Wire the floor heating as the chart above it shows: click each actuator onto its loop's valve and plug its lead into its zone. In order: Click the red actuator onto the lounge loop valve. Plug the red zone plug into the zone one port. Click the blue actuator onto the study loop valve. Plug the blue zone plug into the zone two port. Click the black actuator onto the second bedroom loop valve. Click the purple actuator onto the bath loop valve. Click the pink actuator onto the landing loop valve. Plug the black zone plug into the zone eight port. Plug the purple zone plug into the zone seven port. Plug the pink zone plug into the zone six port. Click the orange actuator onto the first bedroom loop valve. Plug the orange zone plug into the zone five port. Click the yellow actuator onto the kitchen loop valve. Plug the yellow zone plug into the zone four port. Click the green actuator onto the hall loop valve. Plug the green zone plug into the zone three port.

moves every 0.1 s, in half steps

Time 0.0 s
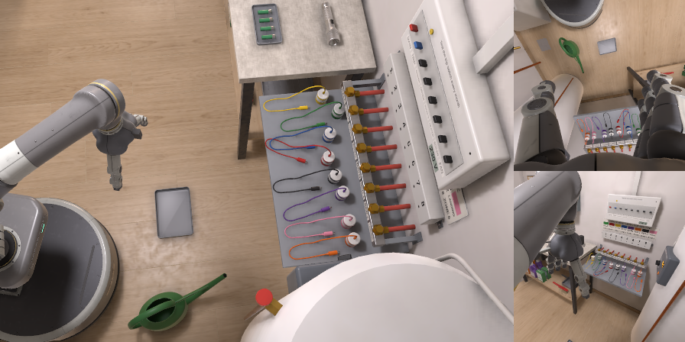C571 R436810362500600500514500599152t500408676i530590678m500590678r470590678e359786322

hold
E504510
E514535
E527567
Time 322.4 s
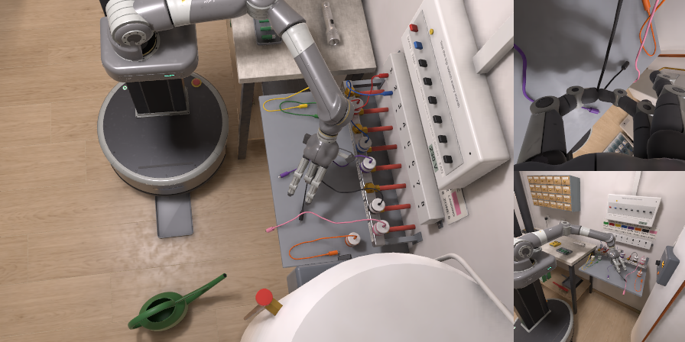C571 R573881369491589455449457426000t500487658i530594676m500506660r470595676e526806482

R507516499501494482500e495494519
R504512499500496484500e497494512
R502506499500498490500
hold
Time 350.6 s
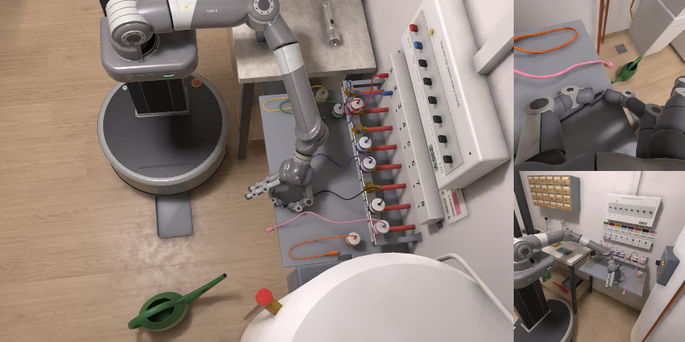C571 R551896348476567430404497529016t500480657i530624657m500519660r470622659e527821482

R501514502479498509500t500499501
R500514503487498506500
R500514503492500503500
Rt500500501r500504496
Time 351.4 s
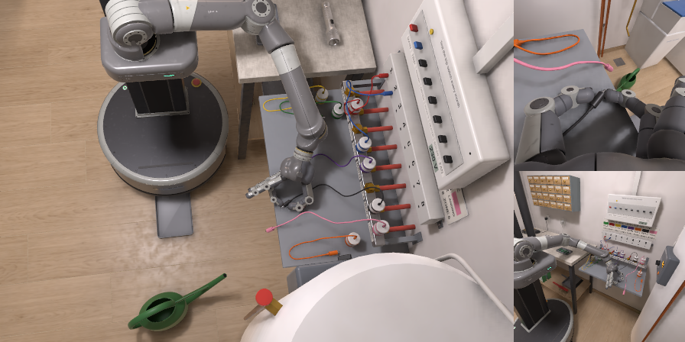C571 R552897348475557422404497529017t500479658i530624657m500519660r470622659e524832486

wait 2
Rt500497501m500502500
Rt500492501m500506500
Rt500491501m500507499
Rt500491501m500504500
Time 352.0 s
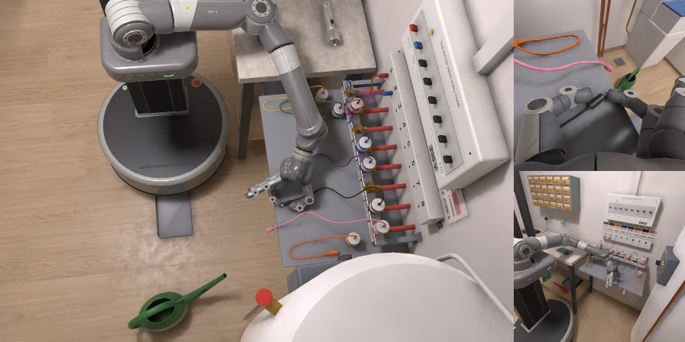C571 R551897348474557422404497529025t500475658i530624657m500524660r470622659e524832486

Rm500501500
Rt500495501
hold
hold
Rt500498501
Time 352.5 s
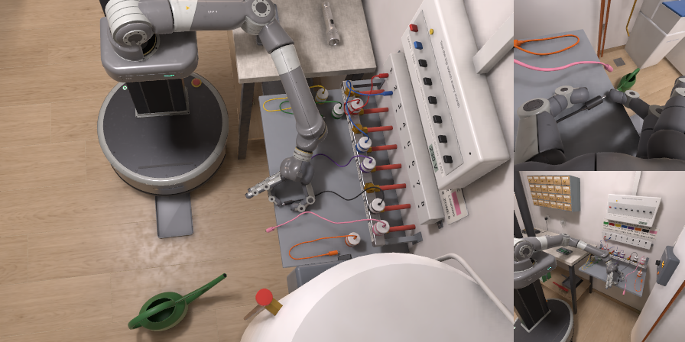C571 R551897348474557422404497529031t500471657i530624657m500525660r470622659e524832486

R504500505501504502500t500499501
R506498508500510503500
R507500509498512504500t500500501
R506504511499514506500t500502500
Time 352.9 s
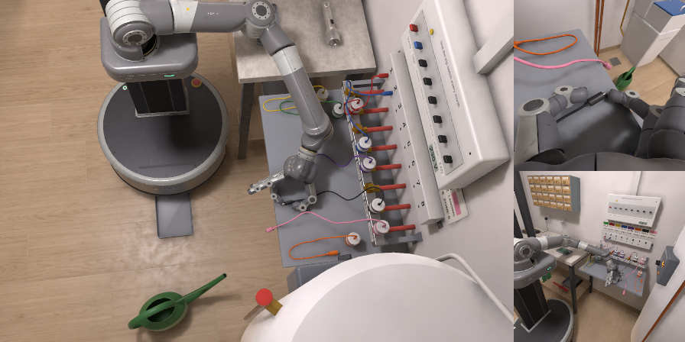C571 R553897350469556423406496535032t500470658i530625657m500525660r470622659e524834485

R503506508t500503500
Rt500503500
Rt500503500
hold
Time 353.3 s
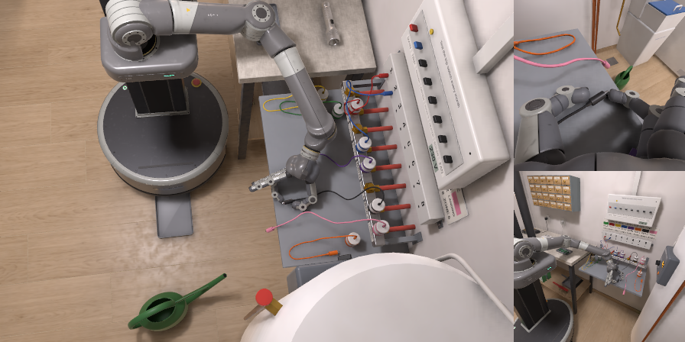C571 R553897351465556425408495538029t500473658i530625657m500525660r470622659e524835483

hold
Rt500502500
hold
hold
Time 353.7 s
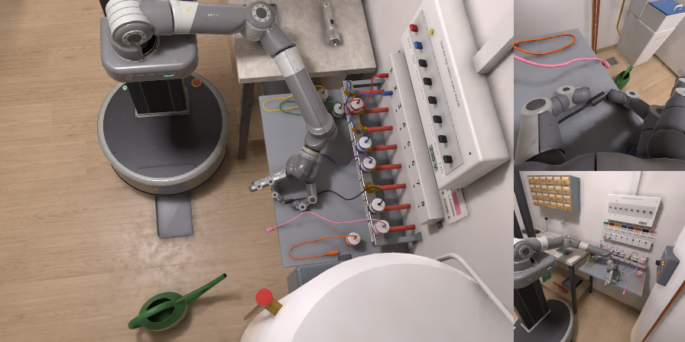C571 R553897351466556425408495538028t500474658i530625657m500525660r470622659e524835483

R498504501506506501500
R498502501512510499500
R500500500515514496500
R501496502519520495500
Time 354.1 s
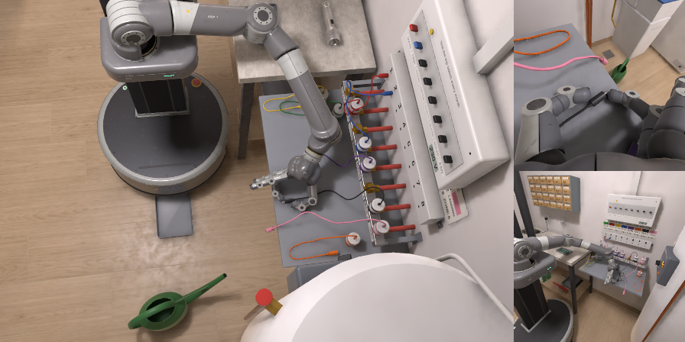C571 R553897351460563433411493546027t500474658i530625657m500525660r470622659e526831478

R501496502522524493500
R503498500521524491500t500499500
R501500502517526492500
R502502503515526493500
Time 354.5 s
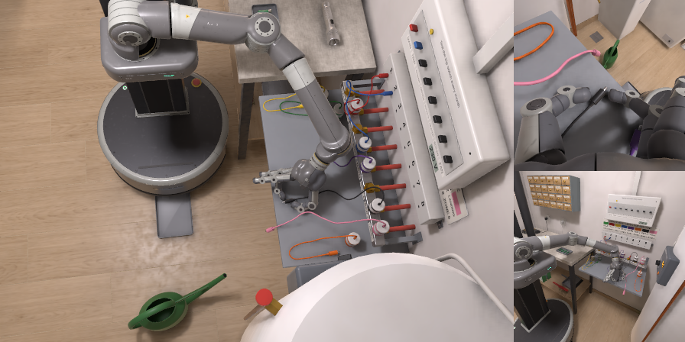C571 R554897352453573451421491561028t500474658i530625657m500525660r470622659e528824465

R502504503512520493500
R501504502509514495500t500499500
hold
R500504500502502499500
